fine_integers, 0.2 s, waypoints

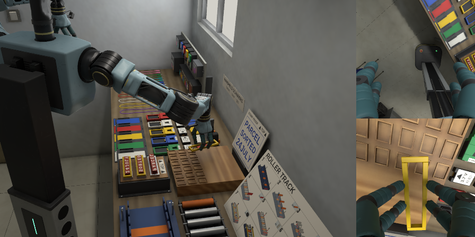R 432 -451 68, 1 -1 -100, 64 77 0, 31, tips 19 -24 130, 19 24 130, -19 24 131, -19 -23 130. L 352 212 462, 0 0 -100, 0 -100 0, 112, tips 19 66 131, 19 -66 131, -19 -66 131, -19 66 131. Base. Camera -768 -871 911, 79 36 -49, 42 -91 2
43250,-45135,6757,10634,29455,-125,3117,1864,-2372,13030,1857,2365,13047,-1857,2406,13059,-1857,-2328,13044,35179,21207,46170,31415,20,-55,11170,1857,6611,13104,1857,-6607,13105,-1857,-6607,13105,-1857,6615,13101,0,0,0

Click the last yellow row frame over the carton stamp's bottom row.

37779,-40890,6778,4486,31147,68,1595,1864,-1147,12711,1857,414,12396,-1857,453,12409,-1857,-461,12388,35197,21210,46159,31413,11,-33,11170,1857,6611,13104,1857,-6607,13105,-1857,-6607,13105,-1857,6615,13101,2,-1,0
